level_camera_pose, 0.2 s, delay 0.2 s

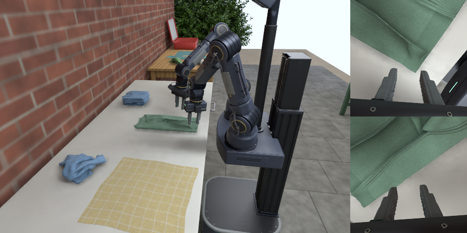R 14 576 1256, -8 100 2, -76 -8 65, 36. L 84 592 1081, -8 100 0, 96 8 28, 36. Base. Camera 1457, -1 46 89, 100 3 0
R503644564492600502424492565036 L521648520492600500596508528036 B500500500

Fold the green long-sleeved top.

R515646562489599502410489542036 L522649520489599501599511502036
